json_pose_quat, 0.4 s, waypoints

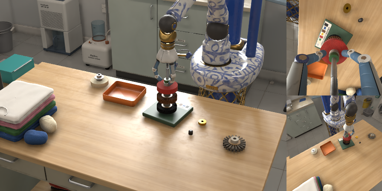R 479 -95 190, 0 0 -100, 98 -22 0, 46, tips 0 -32 147, 27 15 147, -27 15 147. Base. Camera 2023 522 1105, -77 -37 -52, -42 91 -2
{"arm": {"position": [0.479, -0.095, 0.190], "rotation": [0.001, -0.780, -0.626, 0.002], "gripper": 0.046, "thumb": [0.000, -0.032, 0.147], "index": [0.027, 0.015, 0.147], "middle": [-0.027, 0.015, 0.147]}, "base": [0.000, 0.000, 0.000]}

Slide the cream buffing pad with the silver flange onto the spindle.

{"arm": {"position": [0.479, -0.095, 0.232], "gripper": 0.065, "thumb": [0.000, -0.042, 0.147], "index": [0.037, 0.021, 0.147], "middle": [-0.037, 0.021, 0.146]}}
